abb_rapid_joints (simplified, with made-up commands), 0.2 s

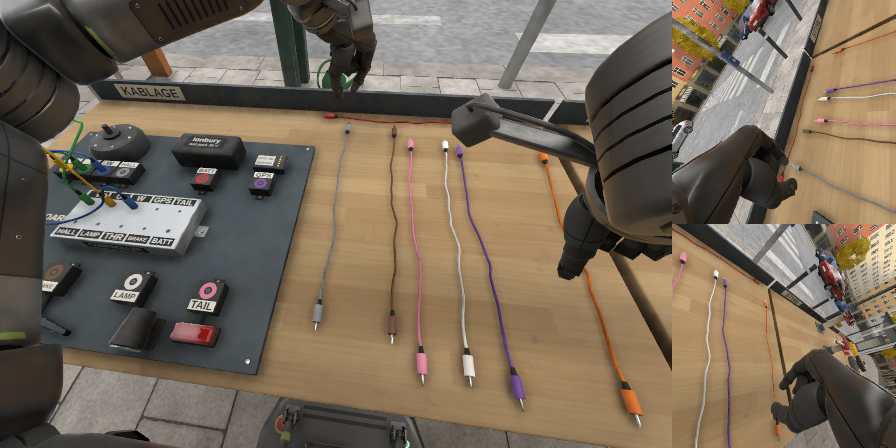R joints 154 38 -109 139 110 -108 123, 306 -219 171, -15 -22 -96, 75 -66 3, 10, tips 15 29 124, 15 64 126, 6 44 75, -10 40 66, -22 39 59. L joints 117 26 -92 82 86 -64 14, 619 53 171, 14 13 -98, -74 67 -2, 10, tips 15 -29 124, 15 -65 126, 6 -43 74, -10 -40 66, -21 -39 59. Torso joints 187. Base. Camera 149 10 419, 57 9 -82, 12 -99 -2
T_ROB_R: MoveAbsJ [154.4,37.8,-109.2,138.8,110.4,-107.6,123.1], v10, fine, tool0;
T_ROB_R: g_MoveTo 9.7;
T_ROB_R: Set_thumb [14.8,29.2,124.2];
T_ROB_R: Set_index [15.3,64.2,125.6];
T_ROB_R: Set_middle [5.9,43.6,74.6];
T_ROB_R: Set_ring [-9.8,40.2,66.0];
T_ROB_R: Set_little [-21.6,38.8,59.1];
T_ROB_L: MoveAbsJ [117.4,26.1,-91.8,82.2,85.8,-63.8,14.4], v10, fine, tool0;
T_ROB_L: g_MoveTo 10.2;
T_ROB_L: Set_thumb [15.1,-28.8,124.2];
T_ROB_L: Set_index [15.2,-64.8,125.7];
T_ROB_L: Set_middle [6.5,-43.3,74.0];
T_ROB_L: Set_ring [-9.6,-40.4,65.7];
T_ROB_L: Set_little [-21.5,-39.1,59.1];
Set_torso [187.4];
Set_base [0.0,0.0,0.0];

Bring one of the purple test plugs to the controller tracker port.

T_ROB_R: MoveAbsJ [154.4,32.7,-113.2,138.5,120.3,-109.6,131.9], v200, fine, tool0;
T_ROB_R: g_MoveTo 9.9;
T_ROB_R: Set_thumb [14.6,29.5,124.3];
T_ROB_R: Set_index [15.1,64.5,125.6];
T_ROB_R: Set_middle [5.7,43.6,73.8];
T_ROB_R: Set_ring [-9.9,40.2,65.8];
T_ROB_R: Set_little [-20.9,39.7,58.6];
T_ROB_L: MoveAbsJ [116.2,18.6,-93.8,77.2,83.1,-57.7,4.8], v300, fine, tool0;
T_ROB_L: g_MoveTo 10.4;
T_ROB_L: Set_thumb [15.2,-28.6,125.0];
T_ROB_L: Set_index [14.9,-65.2,125.7];
T_ROB_L: Set_middle [6.4,-43.2,73.7];
T_ROB_L: Set_ring [-9.6,-40.5,65.3];
T_ROB_L: Set_little [-21.2,-39.2,58.8];
